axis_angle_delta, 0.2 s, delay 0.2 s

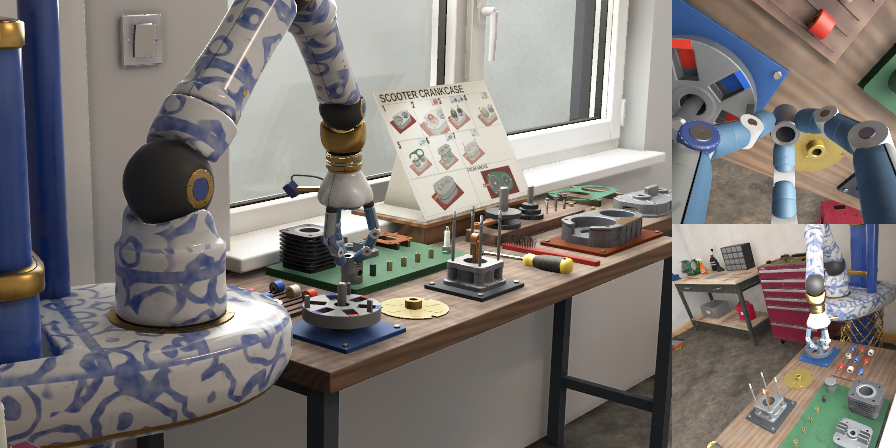R 465 312 101, 7 6 -100, 89 45 9, 19, tips 0 -16 146, 16 9 146, -15 9 146. Base. Camera -354 -1316 567, 43 88 -22, 90 -44 1

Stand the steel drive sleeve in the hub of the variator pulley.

position: -4.1 -6.6 2.5; rotation: -0.26 0.49 -0.83 3.9; gripper: 0.4; thumb: 0.0 0.8 -0.3; index: -1.1 -0.5 -0.5; middle: 1.1 -0.6 -0.5
base: 0.0 0.0 0.0
